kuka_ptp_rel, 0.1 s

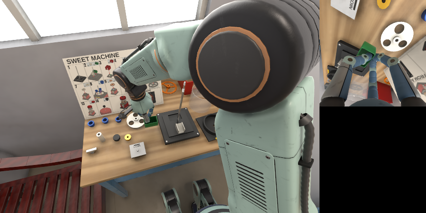R joints -23 17 103 -16 54 35, 422 143 88, -1 -15 -99, 100 -3 0, 0, tips 0 -10 146, 5 4 146, -6 4 146. Torso joints 117. Base. Camera 63 189 619, 59 -17 -79, -28 -96 0

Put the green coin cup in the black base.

PTP_REL {A1 2.92, A2 -0.18, A3 0.19, A4 0.38, A5 -0.70, A6 -3.05}
